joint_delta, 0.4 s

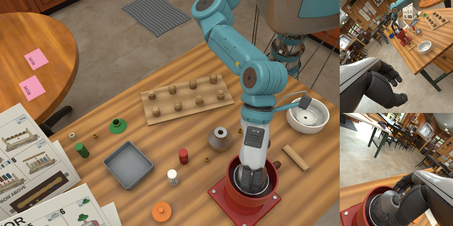R joints 67 47 -46 68 41 -68 48, 654 -449 193, 9 8 -99, 84 -54 3, 61, tips 15 9 125, 24 85 126, 6 84 125. L joints 102 66 -79 104 110 -71 -22, 474 262 336, 0 0 -100, -50 87 0, 28, tips 15 -26 124, 24 -68 125, 6 -68 125. Torso joints 316. Base. Camera 863 -625 788, -57 2 -82, 17 98 -10

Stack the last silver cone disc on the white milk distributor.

R491497500495496512502498t500501500i500501500m500498500 B500500500
